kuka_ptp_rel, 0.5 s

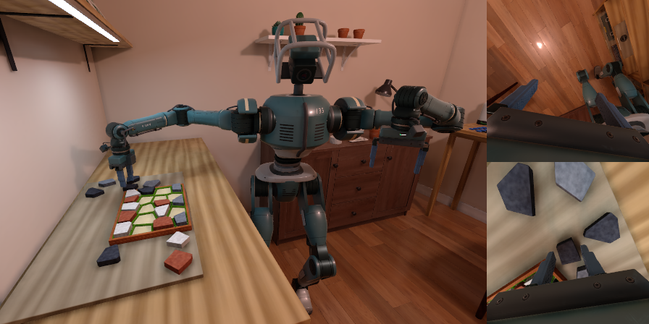R joints 90 125 -93 84 -90 87 -122, 99 -706 50, -1 0 -100, -99 15 1, 49. L joints 97 57 -74 122 -74 107 38, 357 223 186, -1 0 -100, -50 -87 0, 110. Torso joints 351. Base. Camera 1005 -291 462, -93 6 -36, 7 100 -1

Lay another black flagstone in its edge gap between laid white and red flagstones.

R: PTP_REL {A1 0.35, A2 -0.08, A3 -2.50, A4 0.28, A5 -0.24, A6 -2.57, A7 0.37}
